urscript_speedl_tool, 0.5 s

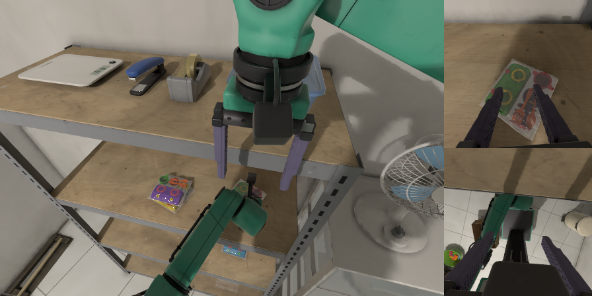R 45 237 192, 0 100 0, 97 0 -24, 80. L 76 610 404, 5 70 72, 100 0 -7, 50. Camera 655, 0 69 72, 100 0 0

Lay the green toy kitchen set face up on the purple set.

speedl(in_tool([0.000, 0.001, 0.000, 0.00, 0.00, 0.00]), a=5) # right
rq_move(0) # right
speedl(in_tool([-0.051, -0.047, 0.001, 0.16, -0.09, -0.16]), a=5) # left
rq_move(96) # left
